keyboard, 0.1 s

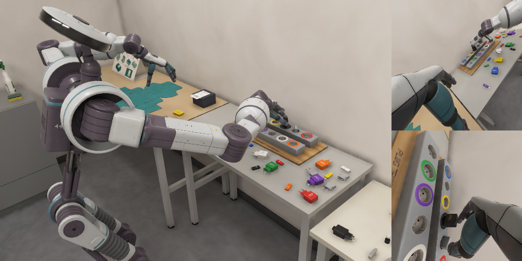R 391 890 1597, 71 70 -8, 12 -1 99, 38, tips 21 18 153, 21 99 155, 8 54 92. L -254 682 1767, 0 100 0, -96 0 -27, 119, tips 22 14 152, 30 -130 154, 6 -130 154. Base. Camera 1008, -5 50 87, 100 9 0

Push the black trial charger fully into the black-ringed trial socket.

R> d1 f1 x1
